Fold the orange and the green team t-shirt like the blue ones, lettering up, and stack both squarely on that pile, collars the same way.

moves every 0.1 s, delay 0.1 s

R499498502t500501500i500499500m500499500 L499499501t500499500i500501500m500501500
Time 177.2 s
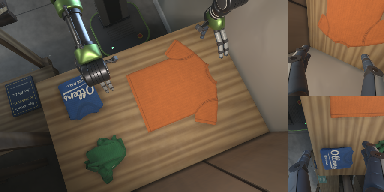C578 R455692313500600500544500410126t500425646i512574647m488574647e431606372 L572680344521588457461548579126t500575645i512426647m488426647e529617432

R501499502499497498500t500509500i500491500m500491500 L498499502499503500500t500491500i500509500m500509500
R504501501498494494500t500512500i500488500m500488500 L495500502497508500500t500488500i500512500m500512500
R507502502497490491500t500511500i500489500m500489500 L492500503496513499500t500489500i500511500m500511500
R509502501497487490500t500510499i500490499m500490499 L490500504495515499500t500489500i500511500m500511500
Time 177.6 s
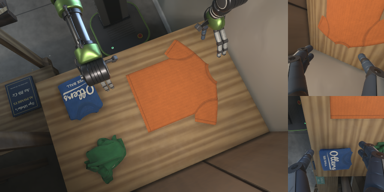C578 R457693313505600499548497413108t500436646i512562647m488562647e430608374 L571680344518587454467550580109t500564646i512438647m488438647e528619434

R509502502496486489500t500511500i500489500m500489500 L489499504495516499500t500489500i500511500m500511500
R510501502496485489500t500511500i500489500m500489500 L488499505495517499500t500489500i500511500m500511500
R510501503496485489500t500512500i500488500m500488500 L488499505495518498500t500489500i500511500m500511500
R510500503496484490500t500511500i500489500m500489500 L487499507495518498500t500489500i500511500m500511500
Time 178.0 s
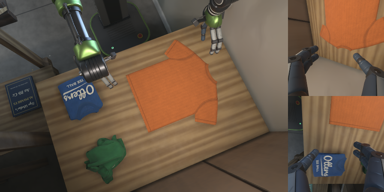C578 R460693313517598497561487422082t500450646i512549647m488549647e428613378 L567680345510584447483554582083t500551646i512450647m488450647e526623438

R509500505496484490500t500511500i500489500m500489500 L486499507495519498500t500489500i500511500m500511500
R509499506495483490500t500511500i500488500m500488500 L485499509495519498500t500489500i500511500m500511500
R509498507495483490500t500512500i500488500m500488500 L485498510495519497500t500489500i500512500m500512500
R509497508495482490500t500512500i500488500m500488500 L484497511496520497500t500488500i500512500m500512500
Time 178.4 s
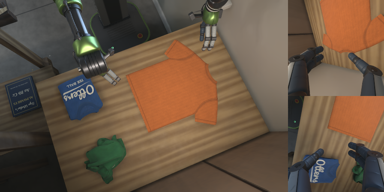C578 R464693314529596496572476435055t500463646i512535647m488535647e427618383 L563680347500581441501559581056t500537646i512464647m488464647e524627443

R508496509495481490500t500512500i500488500m500488500 L483497512496520497500t500488500i500512500m500512500
R508496511495481491500t500504499i500497499m500497499 L482497512496521496500t500495499i500504499m500504499
R507495513495480491500t500512497i500491498m500491498 L481497514496521496500t500487496i500510497m500510497
R507494514494480492500t500503499i500497499m500497499 L480496515496521496500t500496499i500503499m500503499
